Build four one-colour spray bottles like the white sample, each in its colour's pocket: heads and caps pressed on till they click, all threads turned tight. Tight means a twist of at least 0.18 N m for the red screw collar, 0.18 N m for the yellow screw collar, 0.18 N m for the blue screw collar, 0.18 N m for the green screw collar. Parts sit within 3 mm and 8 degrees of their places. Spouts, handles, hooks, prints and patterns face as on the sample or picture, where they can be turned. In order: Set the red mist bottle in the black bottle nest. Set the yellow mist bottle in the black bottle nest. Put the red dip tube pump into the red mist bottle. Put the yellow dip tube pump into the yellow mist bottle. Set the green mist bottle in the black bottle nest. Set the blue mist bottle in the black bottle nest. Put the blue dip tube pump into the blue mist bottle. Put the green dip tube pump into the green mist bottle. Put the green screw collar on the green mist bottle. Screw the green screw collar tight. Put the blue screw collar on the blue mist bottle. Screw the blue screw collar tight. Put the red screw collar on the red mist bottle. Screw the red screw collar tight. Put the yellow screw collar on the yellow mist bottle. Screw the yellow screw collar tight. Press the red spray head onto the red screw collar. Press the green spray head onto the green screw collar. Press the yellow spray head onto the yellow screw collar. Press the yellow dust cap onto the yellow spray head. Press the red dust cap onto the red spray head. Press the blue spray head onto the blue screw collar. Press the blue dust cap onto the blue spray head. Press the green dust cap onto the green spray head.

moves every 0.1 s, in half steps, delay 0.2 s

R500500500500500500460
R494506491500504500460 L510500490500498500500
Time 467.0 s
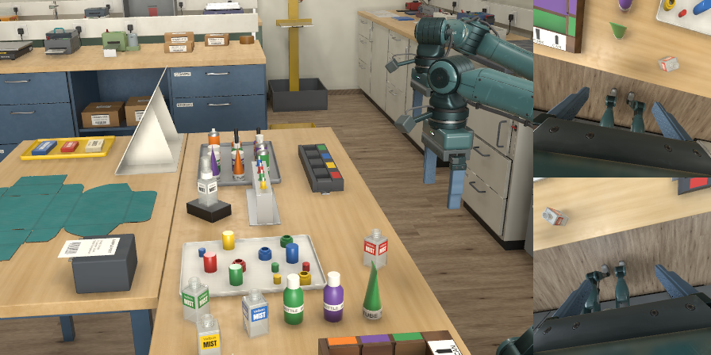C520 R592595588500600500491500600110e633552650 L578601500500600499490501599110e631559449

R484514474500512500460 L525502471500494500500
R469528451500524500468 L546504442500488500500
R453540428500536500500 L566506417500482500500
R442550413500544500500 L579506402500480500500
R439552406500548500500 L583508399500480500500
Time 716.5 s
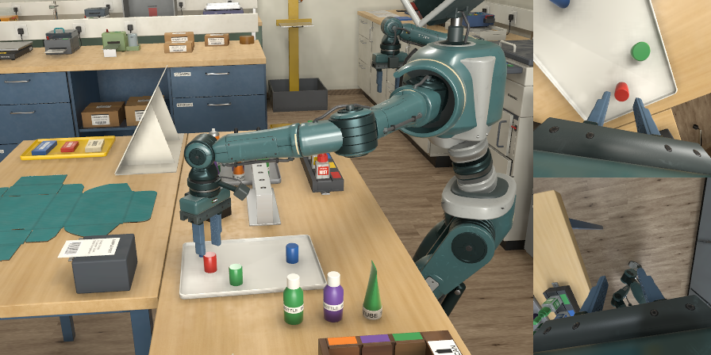C520 R603613758500600500599500514052e674581755 L467644532500600500444500417041e541577522

L500524500
L502536501
L502540501
L500534500
L500524500
L500514500
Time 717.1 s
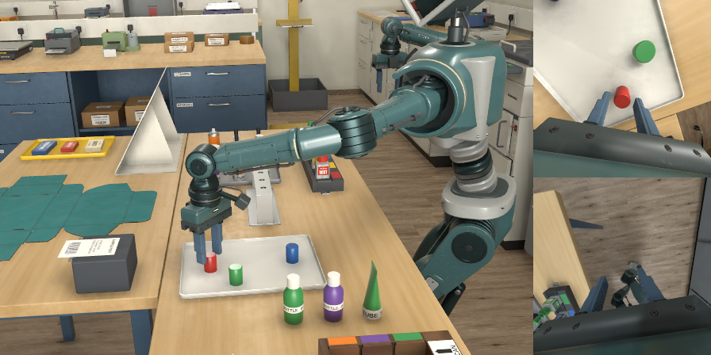C520 R603613758500600500599500515052e674581755 L467650532500600500444500417041e540578523

L500504500500498500500
hold
hold
L500500500500500500460
hold
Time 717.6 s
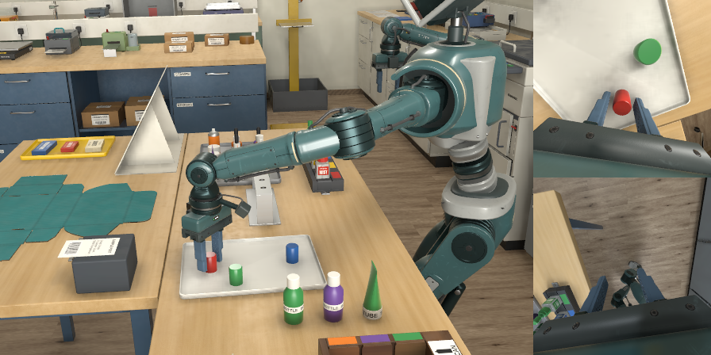C520 R603613758500600500599500515052e674581755 L467654532500600500444500417041e539579524

hold
hold
hold
hold
L500496500
L502476501
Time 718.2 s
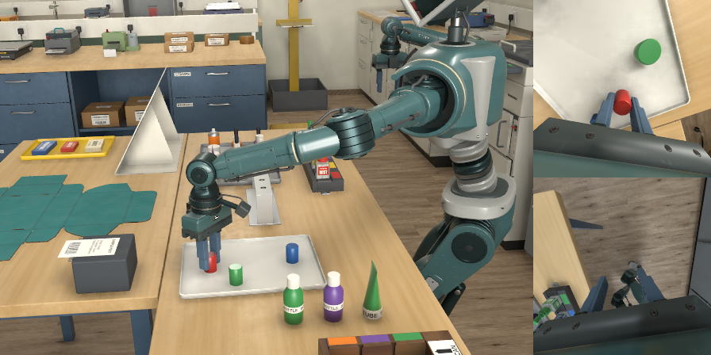C520 R603613758500600500599500515052e674581755 L467654532500600500444500417027e539579524

L504450508
L519434533
L535430561
L552444586
L562462603
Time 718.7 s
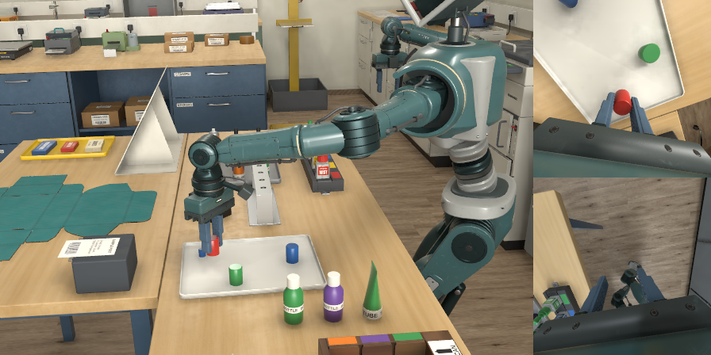C520 R603613758500600500599500514052e674581755 L470643536499600500444500417027e542578521

L567474610
L567476613
L567478610
L568478612
Re499500502 L567478613e469484523
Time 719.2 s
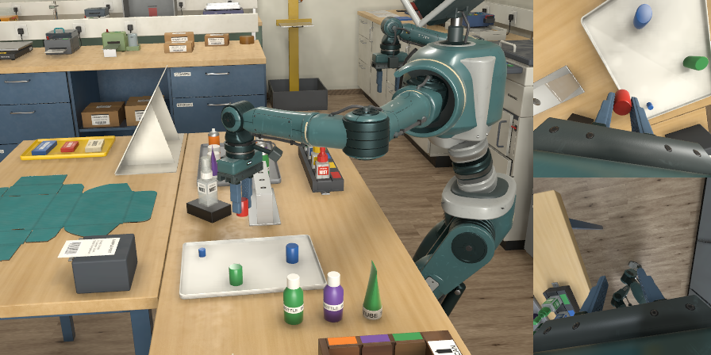C520 R603613758500600500599500514052e674581755 L486634563499600499444499417027e546577519

L567478613e463476532
Re502498501 L565476612
L568476612
L568476612
L567478610
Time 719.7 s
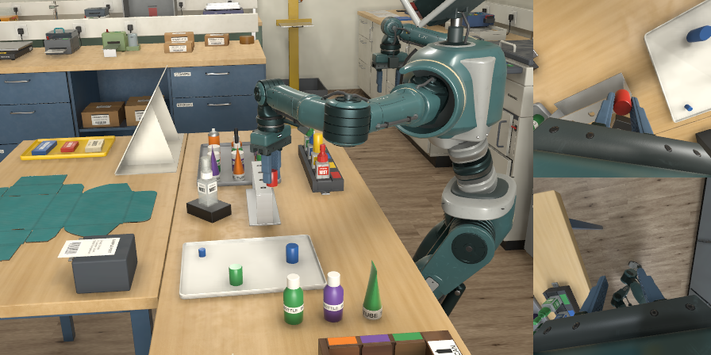C520 R603613758500600500599500514052e674582755 L503627593499600499444499417027e538573525

L565476612
L567474610
L567476610
L567476610501502498500e458464615
L565476612e470458623
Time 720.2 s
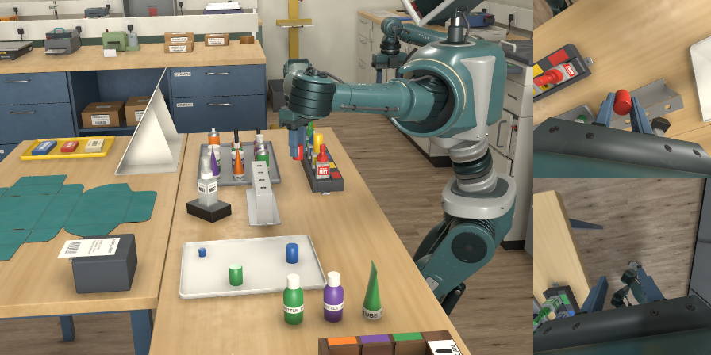C520 R603613758500600500599500515052e674581755 L520621622499600499444499417027e522565545

L563478608
L554494590
L540516565
L520534534
L505544511
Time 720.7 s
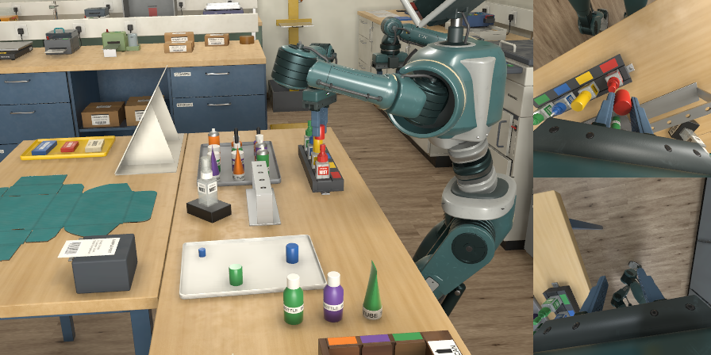C520 R603613758500600500599500515052e674581755 L535617649499600499444499417027e515556575

L500544500
L500538500
L500524500
hold
hold
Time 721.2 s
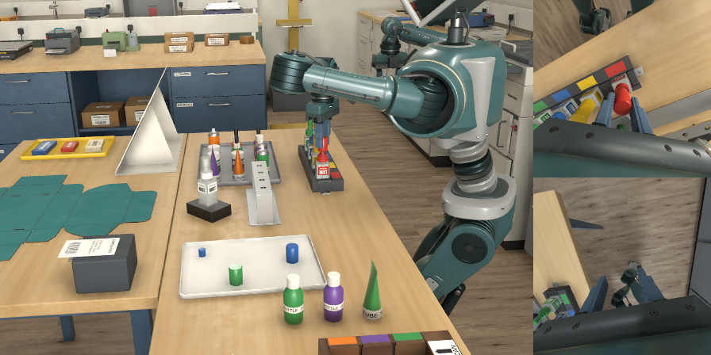C520 R603613758500600500599500515052e674581755 L536628652500600500444500417027e513561582

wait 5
L500502500
L500506500
L500510500
L500512500
L500510500
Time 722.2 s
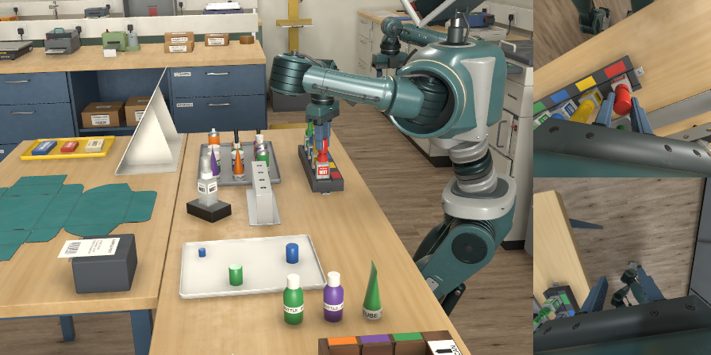C520 R603613758500600500599500514052e674581755 L536628652499600500444500417027e513561582

L500506500
hold
hold
hold
L500506500
L500512500
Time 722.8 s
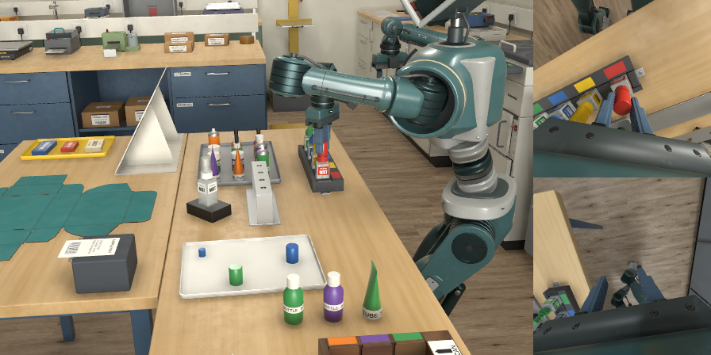C520 R603613758500600500599500515052e674581755 L536630652499600500444500417027e513562582

L500516500
L500520500
L500526500
L500530500
hold
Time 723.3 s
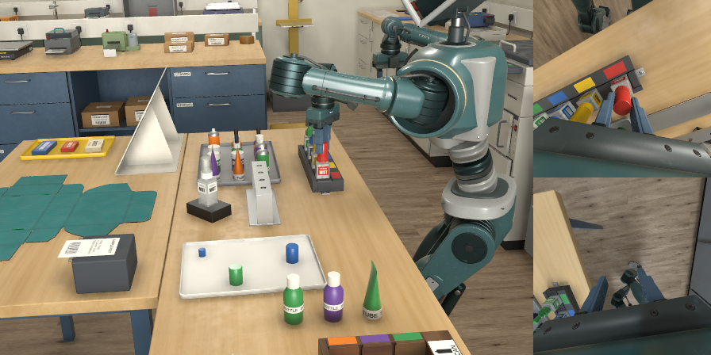C520 R603613757500600500599500515052e674581755 L536631652499600500444499417027e513562582

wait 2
L498524499
L498516499
L500510500
L500504500498500499514
L500502500
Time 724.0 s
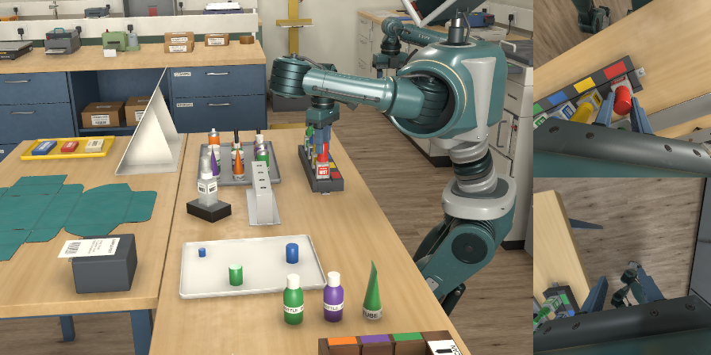C520 R603613757500600500599500514052e674581755 L536631652499600500444500417027e513563582

hold
hold
L500496500
L498476499
L495454497
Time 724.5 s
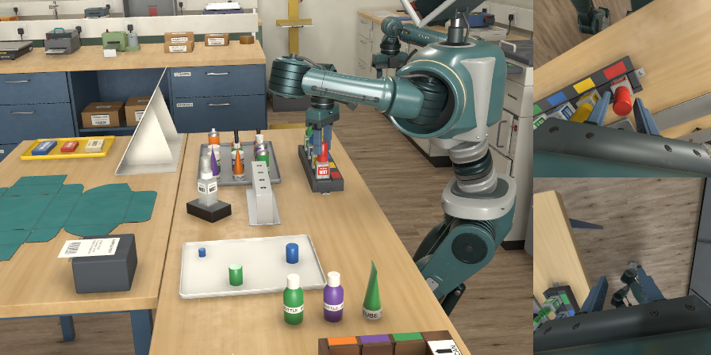C520 R603613758500600500599500514052e674581755 L536631652500600499444499417041e512563583

L485438480502504501500e510466465
L470438459500512500489
L448466432500520500500
L431502410500524500500
L425522398500526500500
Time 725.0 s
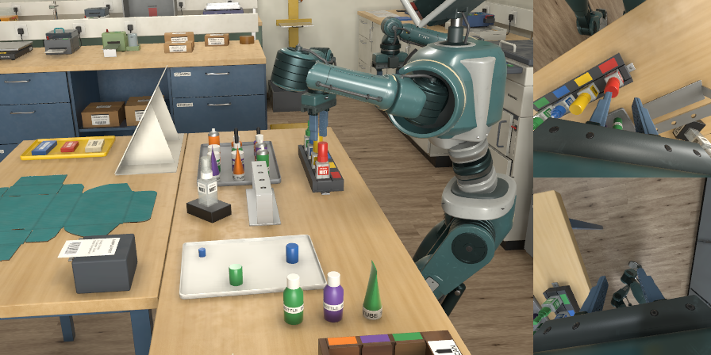C520 R603613758500600500599500514052e674581755 L532618646499600500439500421032e514557576

L425524398500528500500
L424524400499528502500
L422524399499528502500e543526411
L423522397497530500500
L423520397499530502500
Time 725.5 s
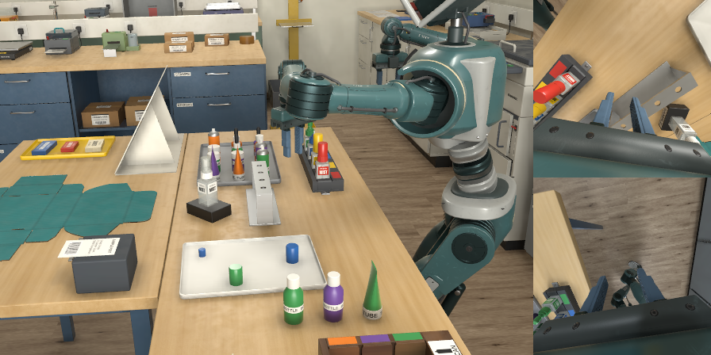C520 R603613758500600500599500514052e674581755 L511624617500600500420500440030e523567543

L424522400500528500500
L424524400500528500500
L424522400499528502500
L424522400499530502500
L424522400499530502500
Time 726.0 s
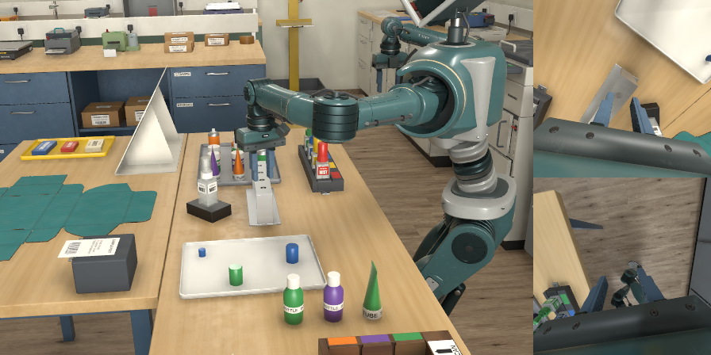C520 R603613758500600500599500514052e674581755 L491630589500600500408500462030e534574528

L424522400500528500500
L424522400500528500500e504502498
L424522400499528502500e494498505
L424522403499528502500e485498514
L430526409499528502500
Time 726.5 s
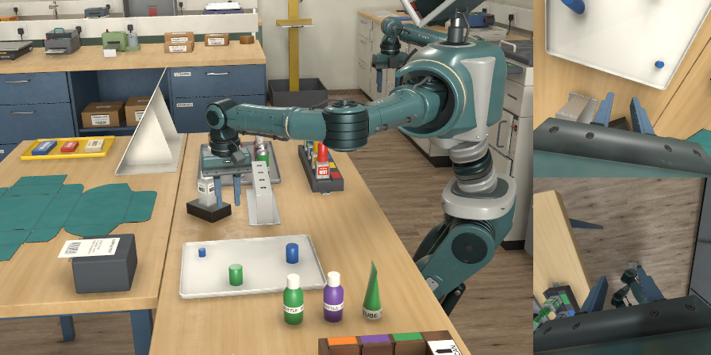C520 R603613758500600500599500515052e674581755 L474635565501600501401501484030e537575525

L451536438499520502500
L474540467499510502500
L490528490
hold
L498502503500502500500
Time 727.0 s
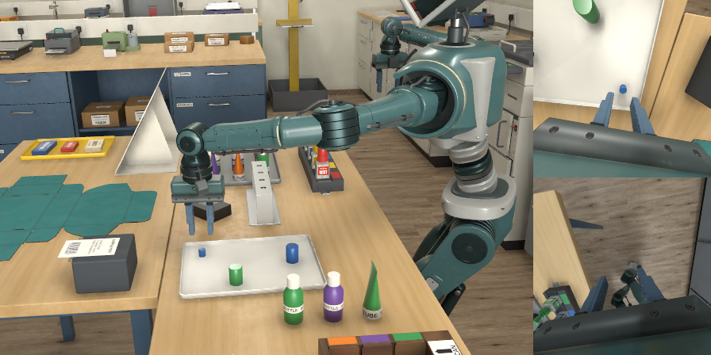C520 R603613758500600500599500515052e674581755 L461643547500600500400500500030e533576529

hold
hold
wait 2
L502514501
L502530501
L500544500
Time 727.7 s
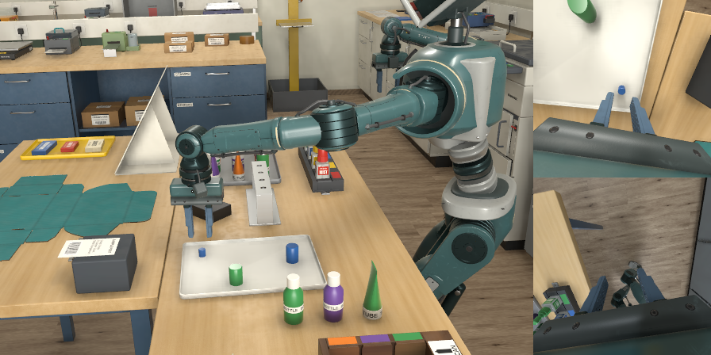C520 R603613758500600500599500515052e674581755 L461644548500600500400500501030e533577530

L499548502
L499542502
L500530500
L500514500
hold
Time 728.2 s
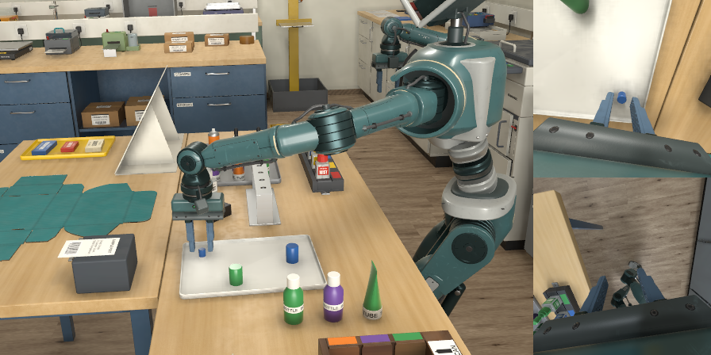C520 R603613758500600500599500515052e674581755 L461655548500600500400500501030e531580531

hold
L500486500
L500472500
L500458500
L500452500
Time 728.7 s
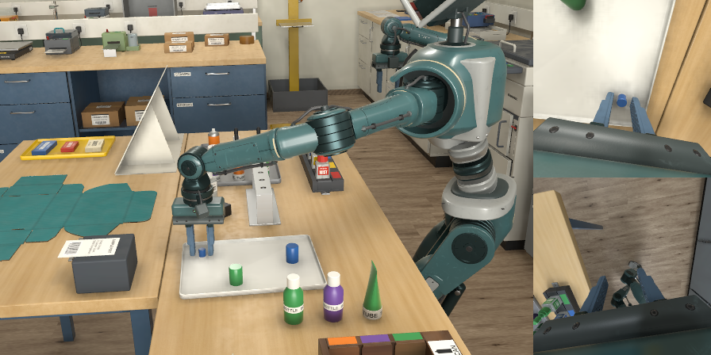C520 R603613758500600500599500515052e674581755 L461654548500600500400500501030e531579531

L501456498
L498464499
L500480500
hold
hold
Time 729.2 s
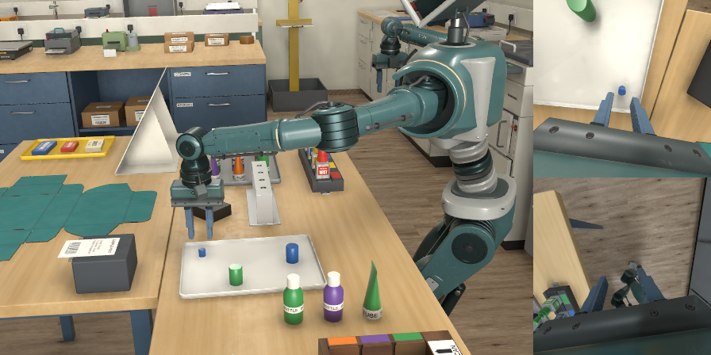C520 R603613758500600500599500514052e674581755 L461643548500600500400500501030e533577530

hold
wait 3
L500514500500504500500
L500530500500510500500
L500546500500512500500
L500550500500512500500
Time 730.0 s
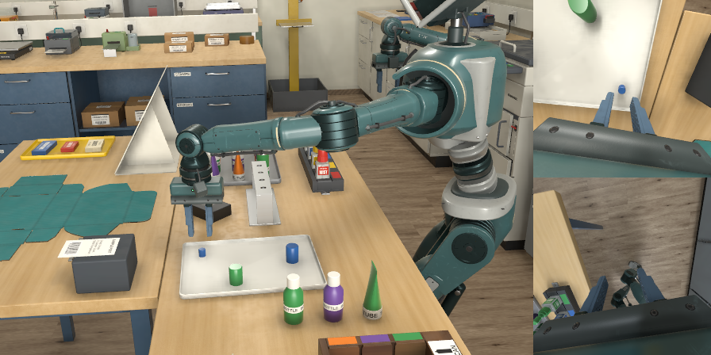C520 R603613758500600500599500515052e674581755 L461644548500600500400500502030e533577530

L501544498
L500532500
L500516500
hold
hold
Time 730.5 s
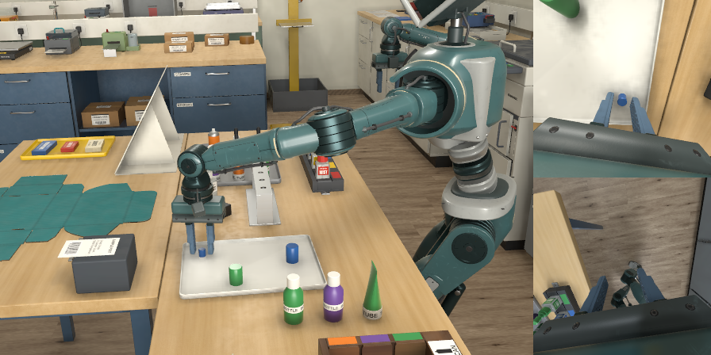C520 R603613758500600500599500515052e674581755 L461655548500600500400500510030e531580531

L500500500500500500470
Le500494500
hold
hold
L500500500
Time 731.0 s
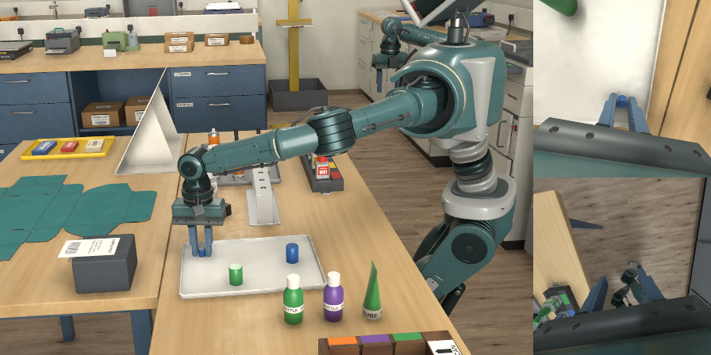C520 R603613758500600500599500514052e674581755 L461656548500600500400500510016e531580531

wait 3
L500496500
L500478500
L500452503500498500500
L507426515500492500500
L517414532500484500500
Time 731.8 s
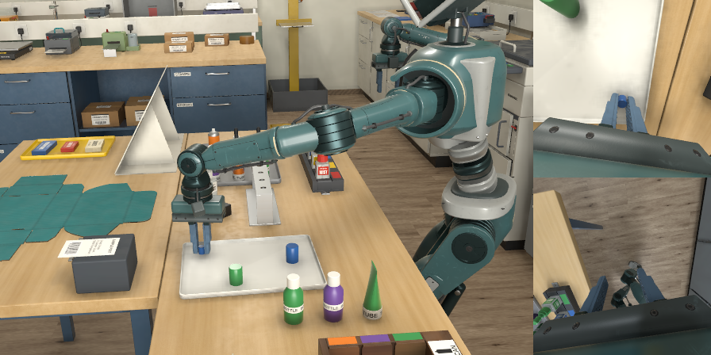C520 R603613758500600500599500514052e674581755 L461653548500600500400500510015e531579531

L532424562500468500500
L545444588500454500500
L552466603500446500500
L555478610501444498500e494486508
L558484612501442498500
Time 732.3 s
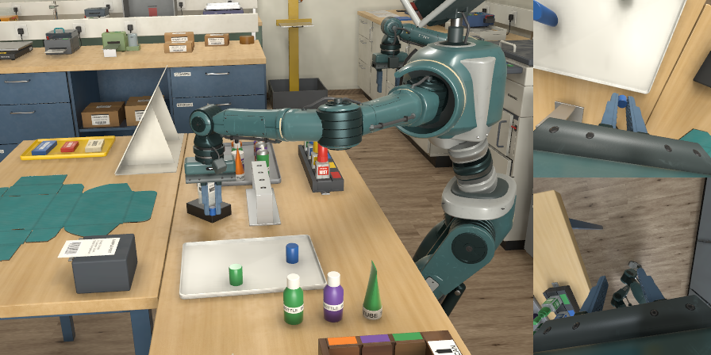C520 R603613758500600500599500514052e674581755 L468635563499600500401499483015e535575528

L558484612501440498500
L558484612501440498500
L557484611501442498500
L557482614500442500500e463476552
L557484611500440500500
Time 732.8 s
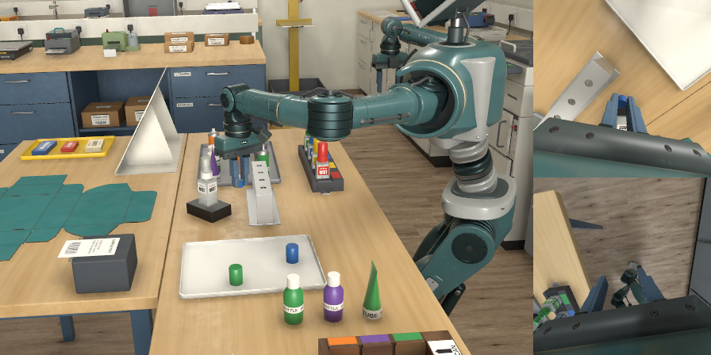C520 R603613758500600500599500515052e674581755 L483630592500600500423500436015e530572533

L557482611501440498500
L557484611501440498500
L557484611500442500500
L557484611500442500500
L558484612503440500500e473472594
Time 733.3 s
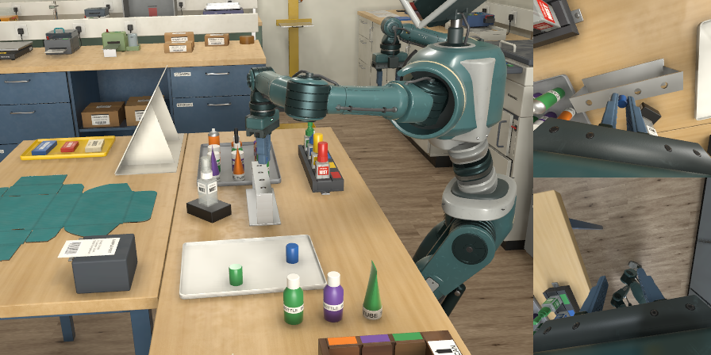C520 R603613757500600500599500515052e674582755 L497626622500600499466499406015e520567548

L557484611503440500500
L557482611500440500500
L557484611500442500500
L557482611500442500500
L557482611503442500500
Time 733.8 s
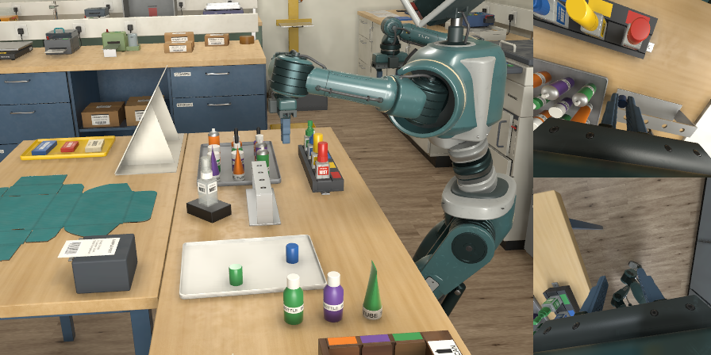C520 R603613758500600500599500514052e674581755 L512621651499600499518499402015e514560574

L557482611503440500500
L557484611500440500500
L556486608500444500500
L552490600502448501500
L537508570502462501500
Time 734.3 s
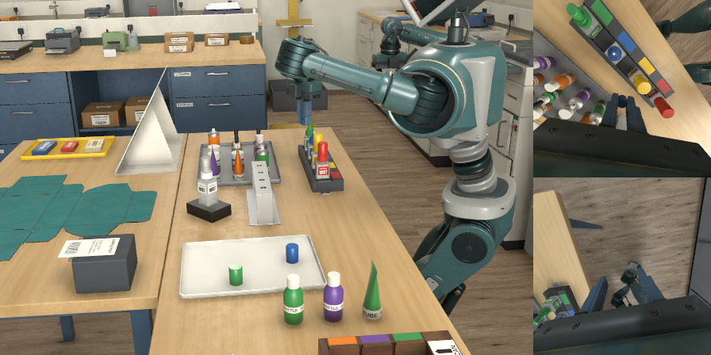C520 R603613758500600500599500515052e674581755 L526617681499600499565500424015e517556604

L520526538500478500500
L505526513
hold
L500500500
hold
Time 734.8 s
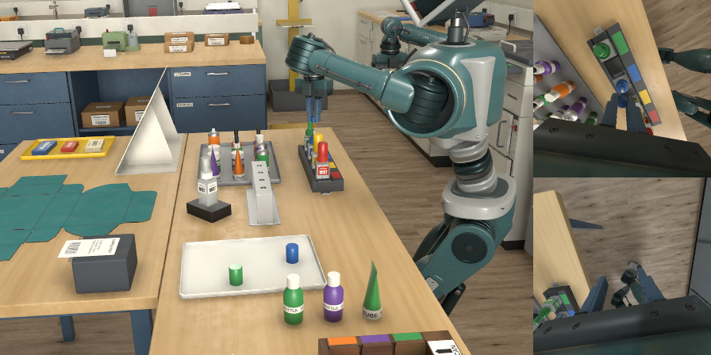C520 R603613758500600500599500515052e674581755 L533620694499600499581500442015e524557621

L500500500
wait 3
L500512500
L502524501
L502532501e500508503
L500532503
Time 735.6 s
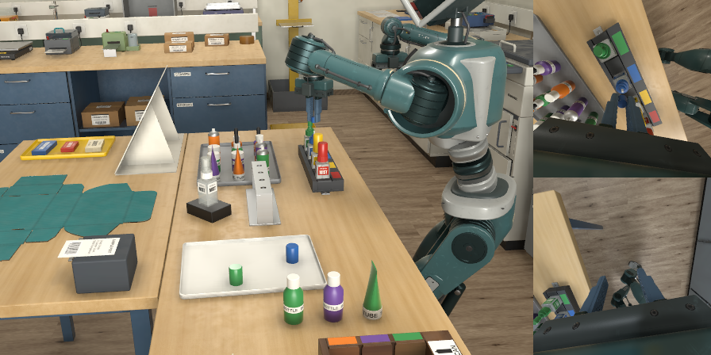C520 R603613758500600500599500514052e674581755 L533621694499600499581500442015e524557620

L500526500
L500520500
hold
hold
L498508499500500500500
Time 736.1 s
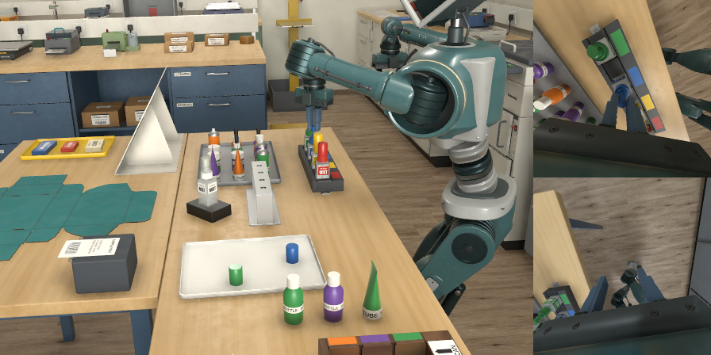C520 R603613758500600500599500514052e674581755 L533627694499600500581500442015e523560621

hold
hold
L500512500
L500518500
L498522499
L498526499
